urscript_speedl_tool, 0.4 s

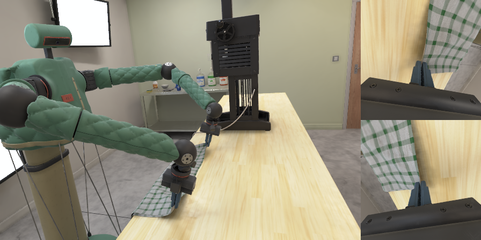R -71 515 761, -24 97 8, 92 26 -30, 3. L 106 514 1316, -25 97 8, -92 -26 29, 3. Camera 1499, -3 26 97, 99 10 0

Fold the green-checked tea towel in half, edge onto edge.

speedl(in_tool([0.000, 0.067, 0.024, 0.01, 0.00, 0.00]), a=5) # right
rq_move(241) # right
speedl(in_tool([-0.001, -0.066, 0.024, -0.02, 0.00, 0.00]), a=5) # left
rq_move(243) # left
